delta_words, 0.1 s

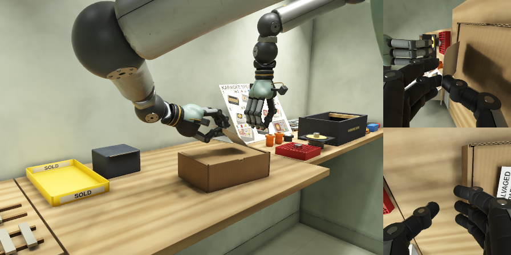R 234 167 945, 0 100 0, -83 0 -55, 20, tips 0 -20 145, 23 18 146, 0 18 146, -23 18 147. L 80 166 842, 79 34 51, -29 94 -17, 0, tips 0 1 141, 23 -20 146, 0 -11 143, -23 -20 146. Base. Camera 321, 0 19 98, 100 0 0

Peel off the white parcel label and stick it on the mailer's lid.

R left 30 down 10 near 21 tipaway 0 open 1t500499500i500500500m500500500r500500500 L left 10 down 20 near 6 tipnear 3 tipleft 5 open 1t500485490i500500500m500520490r500500500 B500500500
